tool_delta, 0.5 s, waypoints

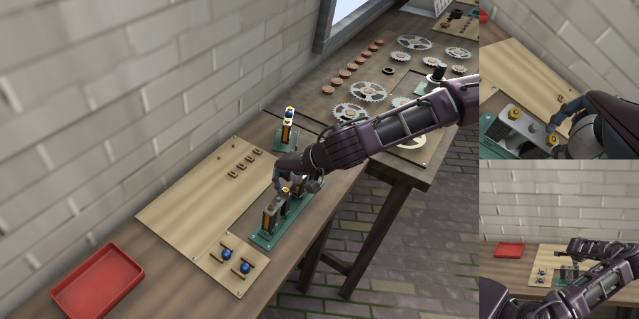R 107 565 481, 0 100 0, -73 0 69, 1, tips 2 29 104, 23 47 105, 6 38 58, -8 34 53, -18 34 48. Base. Camera 1536, 0 70 71, 100 -1 0

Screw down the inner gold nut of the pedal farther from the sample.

R500500500500500500499t511508499i494491497m500500500r500500500l500500500
